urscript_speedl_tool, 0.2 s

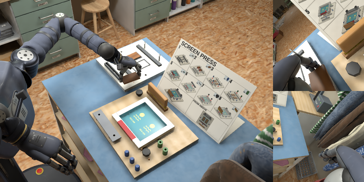R -236 734 425, 0 100 0, 99 0 -15, 96, tips 15 -12 123, 21 106 124, 4 106 125, -13 107 122, -28 104 102. L -31 991 1041, 1 100 0, -89 1 -47, 85, tips 15 2 125, 23 -99 126, 6 -99 125, -10 -42 56, -22 -42 51. Base. Camera 1933, 0 72 69, 100 0 0

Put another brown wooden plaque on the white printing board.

speedl(in_tool([0.000, 0.000, 0.000, 0.00, 0.00, 0.00]), a=5) # right
rq_move(0) # right
set_thumb([0.000, 0.000, 0.000]) # right
set_index([0.000, 0.000, 0.000]) # right
set_middle([0.000, 0.000, 0.000]) # right
set_ring([0.000, 0.000, 0.000]) # right
set_little([0.000, 0.000, 0.000]) # right
speedl(in_tool([-0.157, -0.169, 0.006, -0.03, -0.01, -0.19]), a=5) # left
rq_move(67) # left
set_thumb([0.000, 0.000, 0.000]) # left
set_index([0.000, 0.000, 0.000]) # left
set_middle([0.000, 0.000, 0.000]) # left
set_ring([0.000, 0.000, 0.000]) # left
set_little([0.000, 0.000, 0.000]) # left
set_base([0.000, 0.000, 0.00])
